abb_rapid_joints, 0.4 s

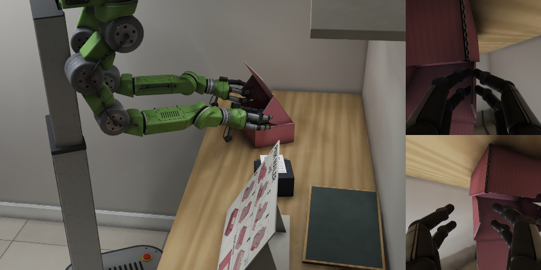R joints -5 -47 58 74 25 -15 -116, 558 -133 988, 94 17 -30, -21 97 -12, 69, tips 18 -43 147, 18 43 147, -18 42 147, -18 -43 146. L joints -11 -25 34 81 -6 -17 -82, 608 106 980, 95 -14 -26, 18 98 11, 0, tips 19 6 145, 18 -8 146, -18 -5 145, -18 9 147. Torso joints 814. Base. Camera -163 -1822 1931, 25 84 -48, 95 -30 -3
T_ROB_R: MoveAbsJ [-5.2,-47.2,57.7,74.3,25.5,-15.2,-116.1], vmax, fine, tool0;
T_ROB_R: g_MoveTo 69.4;
T_ROB_R: Set_thumb [18.5,-42.8,146.6];
T_ROB_R: Set_index [18.4,42.6,147.0];
T_ROB_R: Set_middle [-18.4,42.4,146.7];
T_ROB_R: Set_ring [-18.4,-42.6,146.4];
T_ROB_L: MoveAbsJ [-11.0,-25.1,33.5,80.7,-5.9,-16.8,-82.0], vmax, fine, tool0;
T_ROB_L: g_MoveTo 0.0;
T_ROB_L: Set_thumb [18.5,5.7,145.1];
T_ROB_L: Set_index [18.4,-8.5,146.1];
T_ROB_L: Set_middle [-18.4,-5.5,145.2];
T_ROB_L: Set_ring [-18.4,8.8,146.9];
Set_torso [813.7];
Set_base [0.0,0.0,0.0];

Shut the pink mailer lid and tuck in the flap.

T_ROB_R: MoveAbsJ [14.9,-37.1,53.8,80.2,61.5,-57.5,-133.0], vmax, fine, tool0;
T_ROB_R: g_MoveTo 69.9;
T_ROB_R: Set_index [18.4,42.9,147.0];
T_ROB_R: Set_middle [-18.4,42.5,146.6];
T_ROB_R: Set_ring [-18.4,-42.8,146.3];
T_ROB_L: MoveAbsJ [-11.1,-25.0,33.5,80.5,-6.1,-16.9,-82.5], vmax, fine, tool0;
T_ROB_L: Set_thumb [18.4,0.7,142.9];
T_ROB_L: Set_index [19.4,12.6,135.1];
T_ROB_L: Set_middle [-17.4,0.6,142.8];
T_ROB_L: Set_ring [-18.4,-17.5,132.3];
Set_base [-0.1,-0.1,0.0];
